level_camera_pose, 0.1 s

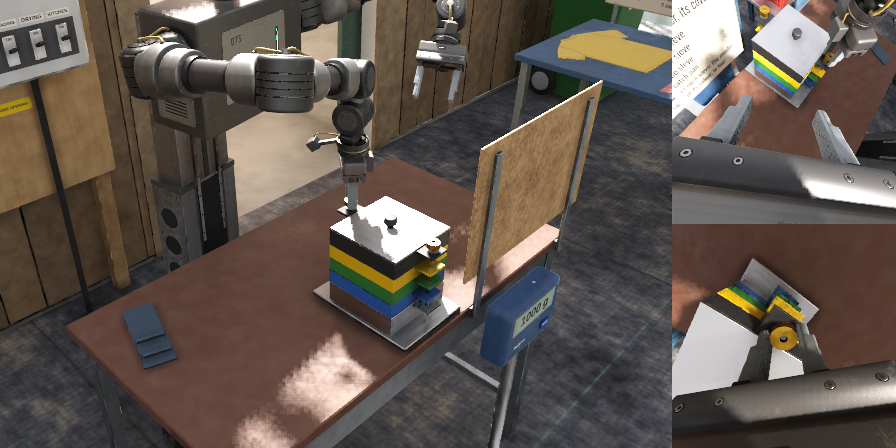R 40 821 1342, 0 100 1, -9 -1 100, 29. L 231 650 1529, -22 71 -67, -95 0 31, 71. Base. Camera 1049, 0 55 83, 100 -1 0
R510705585500600501491499600029 L558662632478571433405500531071 B500500500

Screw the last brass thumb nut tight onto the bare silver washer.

R510705586500600501492499600024
